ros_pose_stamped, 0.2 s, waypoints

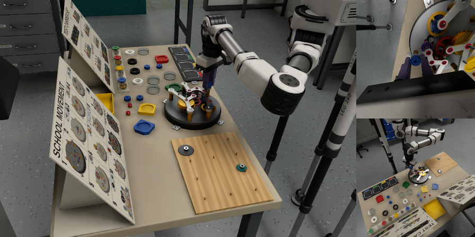R 543 -80 86, -1 0 -100, 85 53 -1, 25. Base. Camera 920 882 702, -21 -77 -61, -97 24 4
pose: {position: {x: 0.5432, y: -0.0799, z: 0.0860}, orientation: {x: -0.483, y: -0.876, z: 0.005, w: 0.005}}
gripper: {position: 0.0250}
base: {forward: 0.0000, left: 0.0000, turn_left: 0.000}

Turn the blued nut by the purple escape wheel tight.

pose: {position: {x: 0.5442, y: -0.0802, z: 0.0860}, orientation: {x: -0.483, y: -0.876, z: 0.006, w: 0.002}}
gripper: {position: 0.0377}
base: {forward: 0.0000, left: 0.0002, turn_left: 0.000}
